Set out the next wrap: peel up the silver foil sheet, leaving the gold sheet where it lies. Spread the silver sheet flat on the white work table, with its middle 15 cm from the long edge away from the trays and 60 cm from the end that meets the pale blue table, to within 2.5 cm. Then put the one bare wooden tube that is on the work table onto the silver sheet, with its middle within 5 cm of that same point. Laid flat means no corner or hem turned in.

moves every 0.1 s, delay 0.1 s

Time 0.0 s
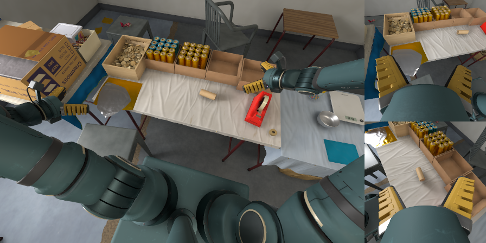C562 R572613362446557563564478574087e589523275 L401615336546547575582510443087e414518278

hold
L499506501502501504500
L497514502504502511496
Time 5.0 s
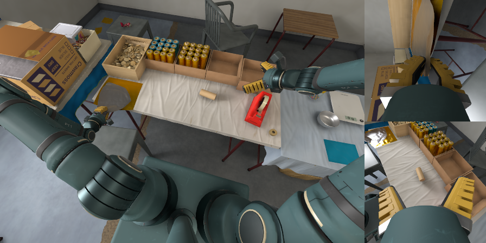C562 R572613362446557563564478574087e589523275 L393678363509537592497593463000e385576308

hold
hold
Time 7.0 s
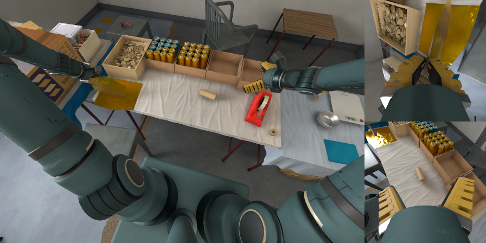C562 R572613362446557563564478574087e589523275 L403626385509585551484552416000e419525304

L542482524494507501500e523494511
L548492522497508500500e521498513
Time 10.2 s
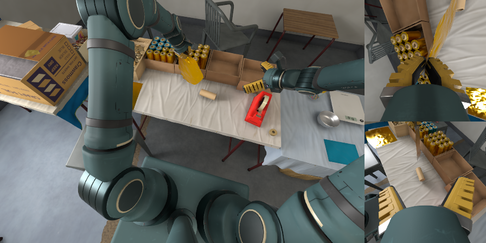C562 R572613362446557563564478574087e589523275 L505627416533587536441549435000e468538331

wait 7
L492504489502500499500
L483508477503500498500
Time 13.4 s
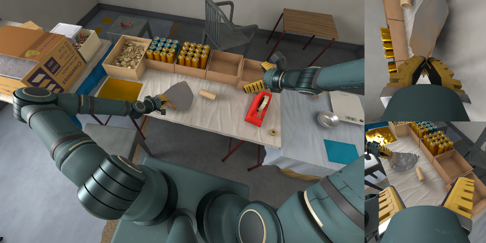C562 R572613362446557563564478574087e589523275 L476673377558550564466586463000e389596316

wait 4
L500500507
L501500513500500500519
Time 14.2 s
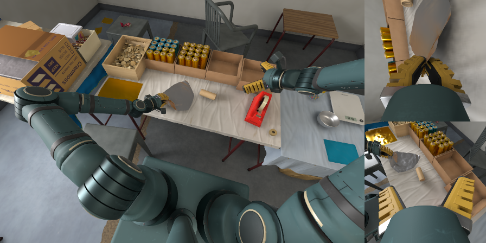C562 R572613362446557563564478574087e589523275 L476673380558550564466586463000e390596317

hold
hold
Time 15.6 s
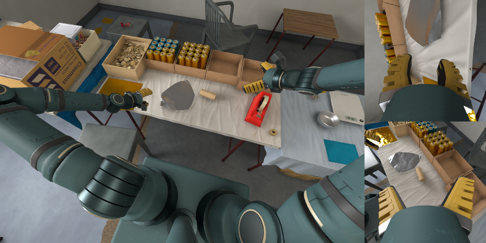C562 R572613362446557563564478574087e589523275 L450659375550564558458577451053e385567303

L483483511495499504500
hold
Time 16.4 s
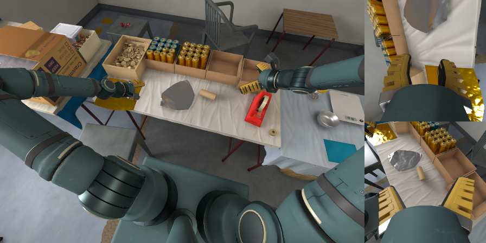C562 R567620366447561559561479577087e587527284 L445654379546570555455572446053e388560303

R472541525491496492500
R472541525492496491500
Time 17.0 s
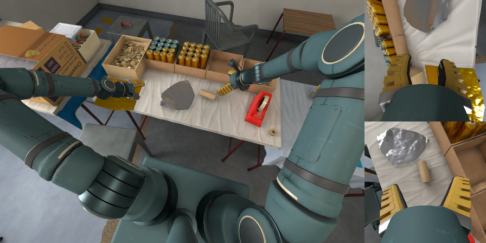C562 R548647382455580539548485586080e568544308 L445654379546570555455572446053e388560303

R475535522493496493500
R480529518494497494500
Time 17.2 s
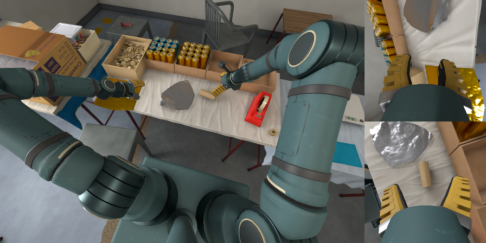C562 R544653386457584535546487588080e559551314 L445654379546570555455572446053e388560303

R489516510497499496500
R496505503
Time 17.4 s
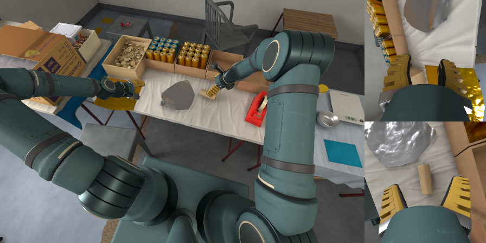C562 R540659389460586530543489589080e554555317 L445654379546570555455572446053e388560303

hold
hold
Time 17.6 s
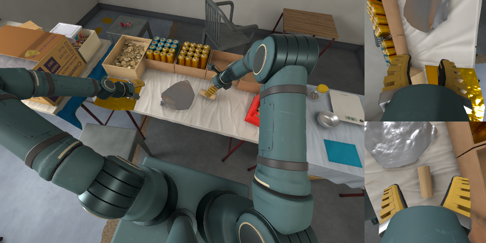C562 R540659390461587531543488589080e554555317 L445654379546570555455572446053e388560303

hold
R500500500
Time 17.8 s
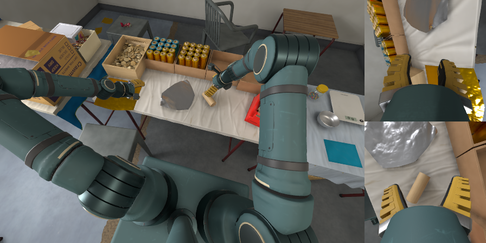C562 R540659389461587531544488589080e554555317 L445654379546570555455572446053e388560303

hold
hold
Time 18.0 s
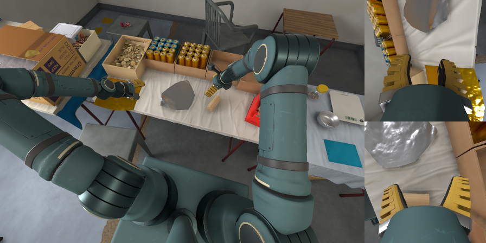C562 R540659390461587531544488589080e554555317 L445654379546570555455572447053e388560303

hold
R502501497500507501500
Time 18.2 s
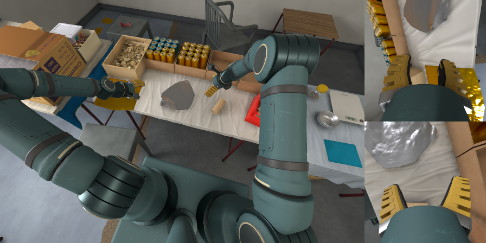C562 R540659389461587531544488589080e554555317 L445654379546570555455572447053e388560303

R504502494499515502500
R504502492499519503500
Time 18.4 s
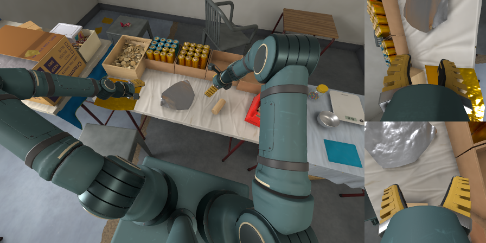C562 R541659388463586534552489584080e555553316 L445654379546570555455572447053e388560303

R503501493499518503500
R504501493500519503500
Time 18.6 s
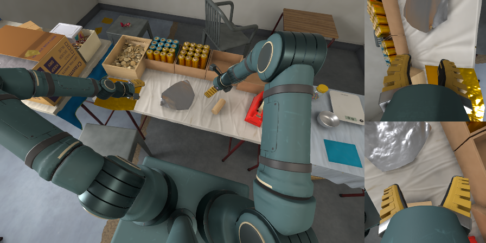C562 R541659387466586538563491577080e557552315 L445654379546570555455572447053e388560303

R504502493500519503500e512494495
R505502493499519503500e516496495
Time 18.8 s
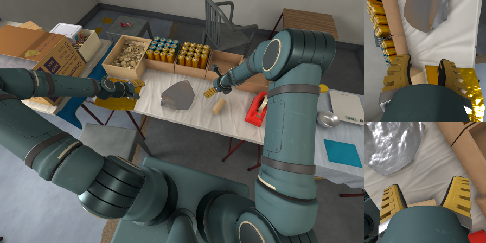C562 R542660386469585542571492570080e560550314 L445654379546570555455572447053e388560303

R503503493499518503500e528501495
R503505493499515502500e550510493
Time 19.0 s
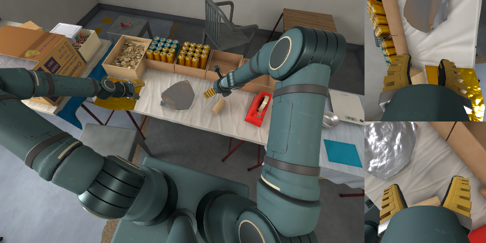C562 R543660384472585545580494560080e564550313 L445654379546570555455572447053e388560303

R504502494499512502500e562518490
R504499496500510502500
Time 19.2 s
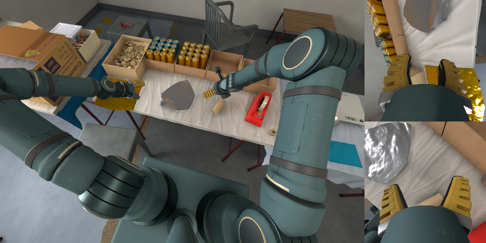C562 R544661383477585548587496550080e577554311 L445654379546570555455572447053e388560303

R503499496500512502500
R501500495500515502500
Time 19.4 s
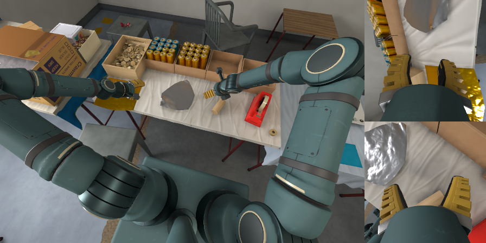C562 R544661382479585549589497545080e585557309 L444654379546570555455572447053e387560303

R503501494499517503500
R504502493499518503500
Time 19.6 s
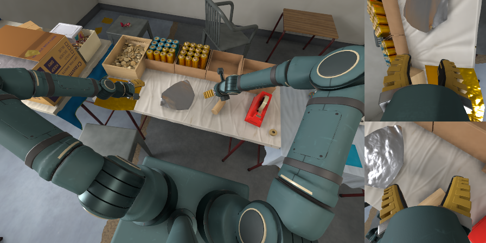C562 R545661381483584551594498534080e589560308 L445654379546570555455572447053e388560303

R505502493500519503500
R504501493500519503500
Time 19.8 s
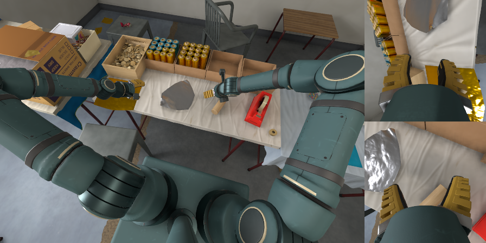C562 R546661379488585552598501521080e592562308 L445654379546570555455572447053e388560303

R504502493499519503500
R504502493499519503500
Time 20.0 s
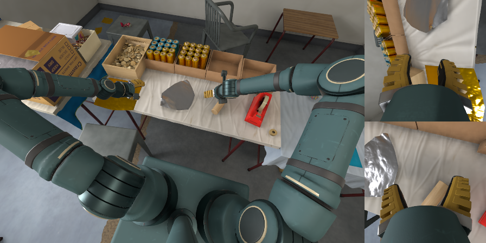C562 R547662378495584553600503504080e593563307 L445654379546570555455572447053e388560303

R504502492499519503500
R504502492499518502500
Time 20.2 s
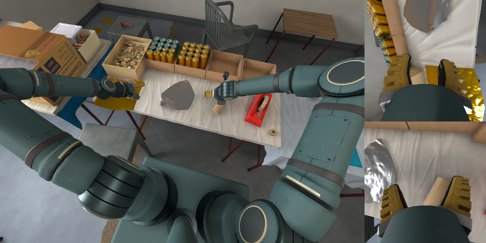C562 R547662377499585553600505495080e594564307 L445654379546570555455572447053e388560303

R504502492499519502500
R504502493499519503500
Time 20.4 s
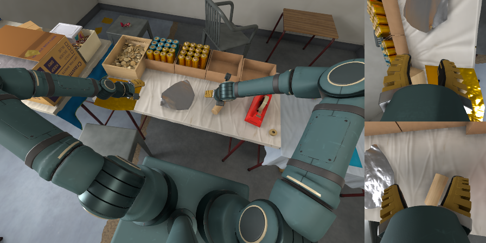C562 R548662375504585553598507481080e594565308 L445654379546570555455572447053e388560303

R504502493499519503500
R504502493499518503500
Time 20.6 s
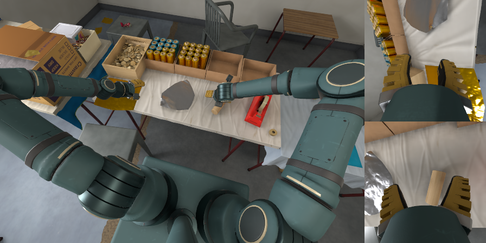C562 R549663373511586551593509465080e594566308 L445654379546570555455572447053e388560303

R504502492500519502500
R504502493500519502500
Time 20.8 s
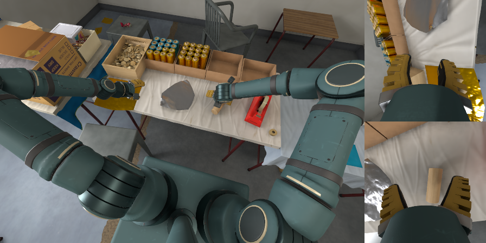C562 R550663372514586549589510456080e594567308 L445654379546570555455572447053e388560303

R503501494499515502500
R502500497499508501500
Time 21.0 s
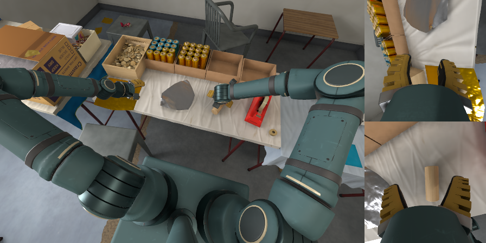C562 R551663370520586546581512443080e594567309 L445654379546570555455572447053e388560303

hold
R500500500500500500500
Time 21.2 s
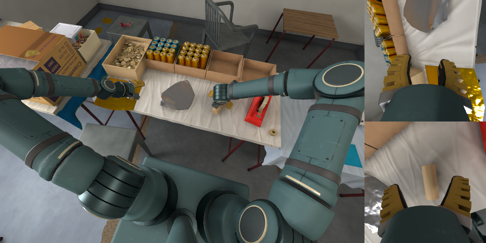C562 R551663370521587545580512441080e593567309 L445654379546570555455572447053e388560303

hold
R501507501500500500494
R504519503500502500500
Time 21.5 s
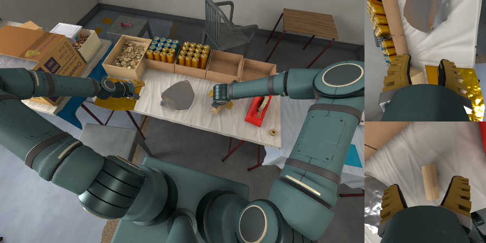C562 R551663370521587545580512441080e593568309 L445654379546570555455572447053e388560303

R505530503500503500485
R504532502
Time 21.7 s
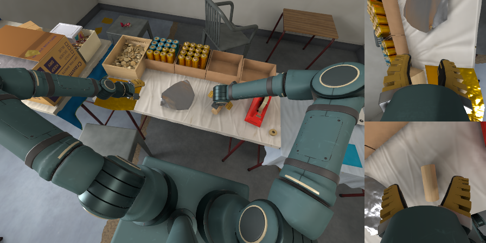C562 R552668371522587545579512439075e593572311 L445654379546570555455572447053e388560303

R502526501500501500500
R500513500
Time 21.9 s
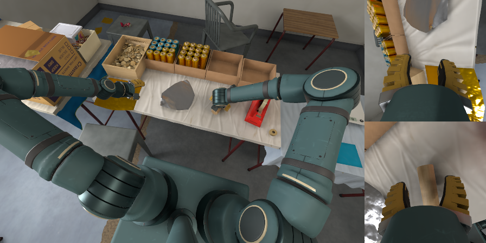C562 R553675371522587545578512439066e593577312 L445654379546570555455572446053e388560303

hold
hold
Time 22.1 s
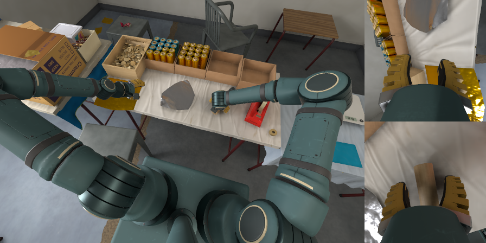C562 R553677371522587545578512438066e593578312 L445654379546570555455572446053e388560303

R500500500500500500460
R500500500500500500460
R500500500500500500460
hold
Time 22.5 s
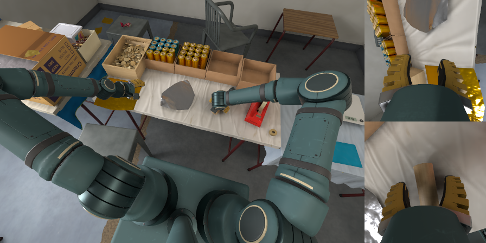C562 R553677371522587545578512438066e593578312 L445654379546570555455572447053e388560303

hold
R500500500500500500460
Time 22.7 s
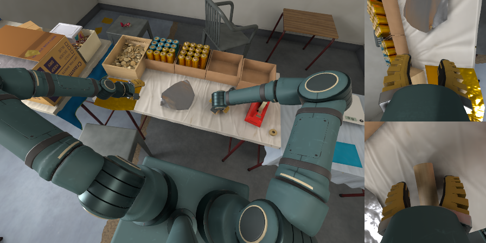C562 R553677371522587545578512438037e593578312 L445654379546570555455572447053e388560303

R500500500500500500477
hold
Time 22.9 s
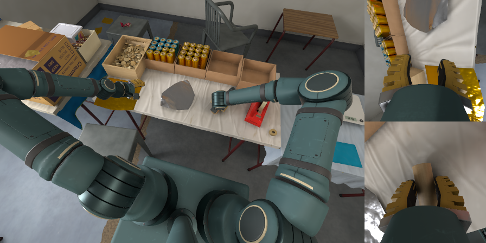C562 R553676371522587545578512438035e593577312 L445654379546570555455572447053e388560303

hold
hold
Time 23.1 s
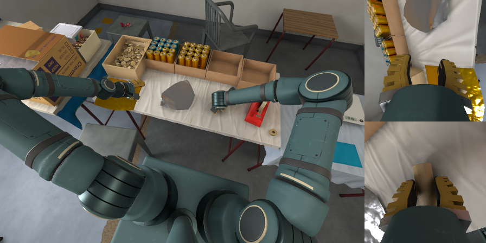C562 R553676371522587545578512438034e593577312 L445654379546570555455572447053e388560303

hold
hold
R500491501
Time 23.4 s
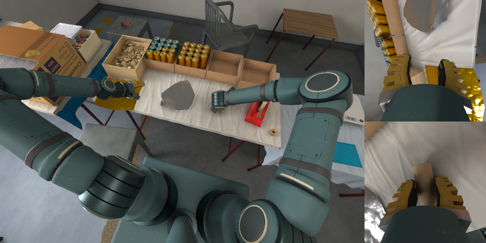C562 R553676371522587545578512438033e593577312 L445654379546570555455572447053e388560303

R497480502e502488496
R488470505
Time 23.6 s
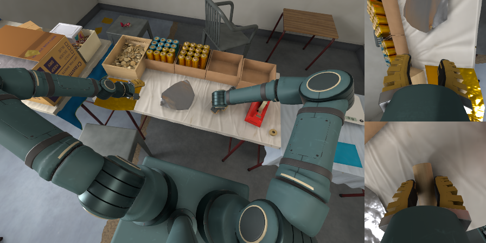C562 R552671371522587545578512438033e593575312 L445654379546570555455572447053e388560303

R479470506
R472477509
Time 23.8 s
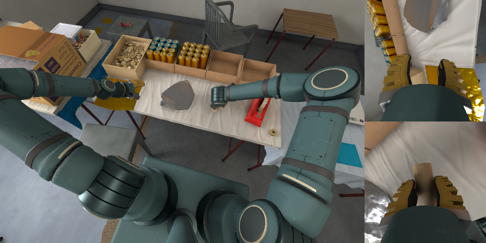C562 R547665373522587545578512438033e591571312 L445654379546570555455572447053e388560303

R474488509
R483495506
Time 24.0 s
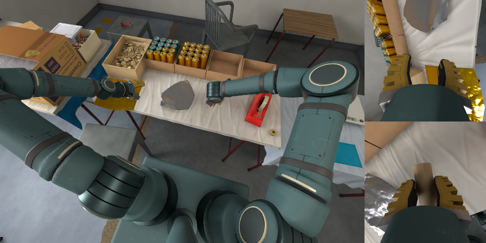C562 R542663375522587545578512438033e587570314 L445654379546570555455572447053e388560303

hold
R499500500
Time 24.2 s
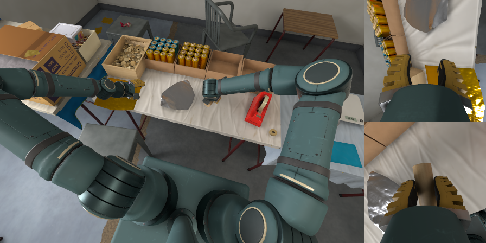C562 R541663375522587545578512438033e586570314 L445654379546570555455572447053e388560303

hold
R497500501500499500500
R485500505500494500500
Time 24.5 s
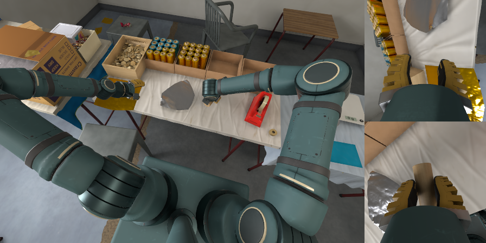C562 R541663375522587545578512438033e586570314 L445654379546570555455572446053e388560303

R471501509500488500500
R459501513500484500500
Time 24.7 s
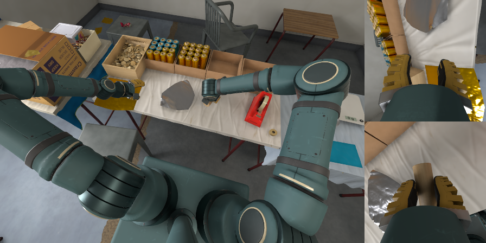C562 R535663377519587546582512445033e583571316 L445654379546570555455572447053e388560303

R455501514500482500500
R455500514501481500500
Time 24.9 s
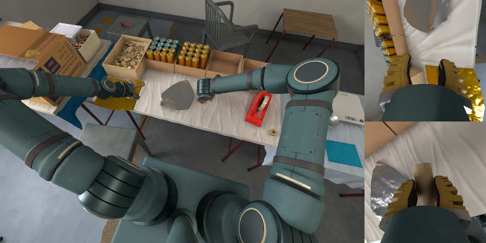C562 R526663380513587548589511455033e578573318 L445654379546570555455572447053e388560303

R454500515501481500500
R455501515500482500500
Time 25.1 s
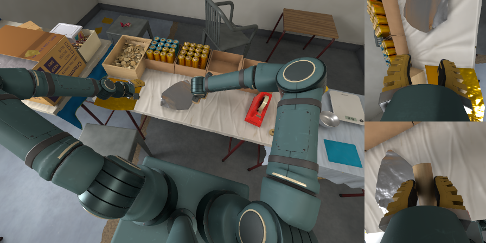C562 R519663382508587550593512465033e573574320 L445654379546570555455572447053e388560303

R454502515500481501500
R455503514500482501500
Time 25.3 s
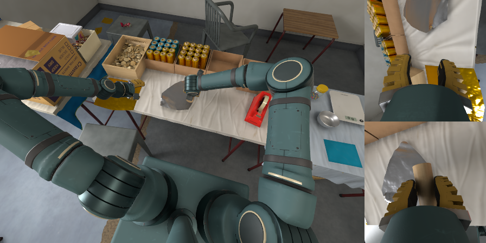C562 R509664385502587550597511477033e567576322 L445654379546570555455572446053e388560303

R457507513500483500500e476517507
R465516511500486500500e478523507
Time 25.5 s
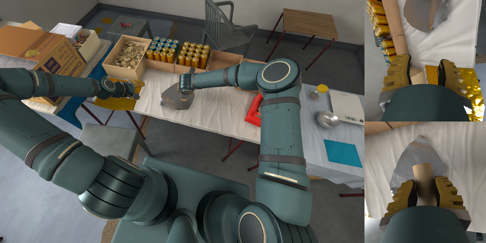C562 R500664388495587549599512490033e561580324 L445654379546570555455572447053e388560303

R477523508501490500500
R488527504501494501500
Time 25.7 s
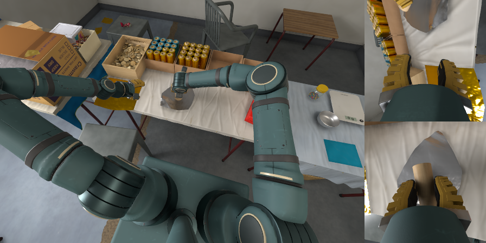C562 R494668390490587548599512499033e558584325 L445654379546570555455572446053e388560303

R495525501
R499516500
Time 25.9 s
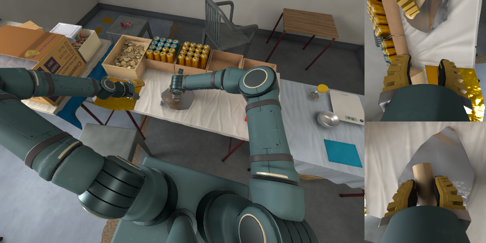C562 R491675391488586549599512503033e556588326 L445653379546570555455572446053e388560303

hold
hold
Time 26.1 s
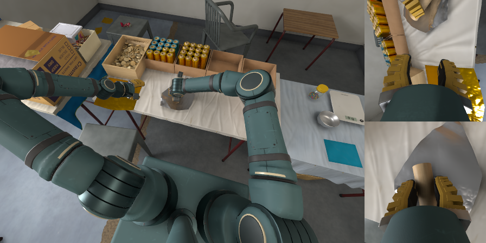C562 R491676391488586549599512503033e556589326 L445653379546570555455572447053e388560303

hold
hold
R501501500499500499535
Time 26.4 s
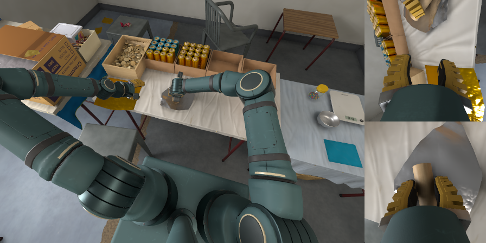C562 R491676391488586549599512503033e556589326 L445653379546570555455572447053e388560303

hold
R500501500500500500500
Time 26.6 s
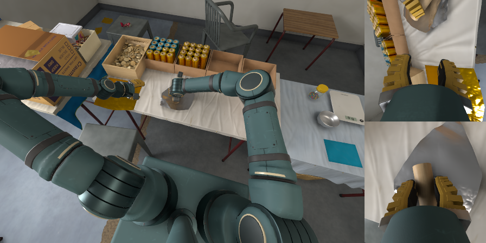C562 R491676391488587548599512503033e556589326 L445653379546570555455572447053e388560303

hold
hold
